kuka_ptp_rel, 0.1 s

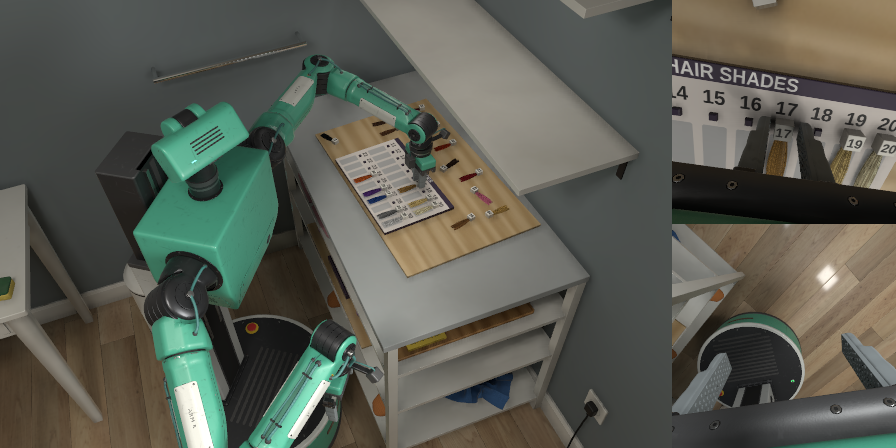R joints 47 51 -41 132 77 -116 67, 425 -254 104, 1 -1 -100, -1 -100 1, 110. L joints 47 87 -57 109 85 -82 61, 452 529 40, -1 0 -100, 62 -78 -1, 27. Torso joints 546. Base. Camera 689 -875 1389, -24 64 -73, 96 28 -7

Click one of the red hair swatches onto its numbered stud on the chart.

L: GRIP(32.3)
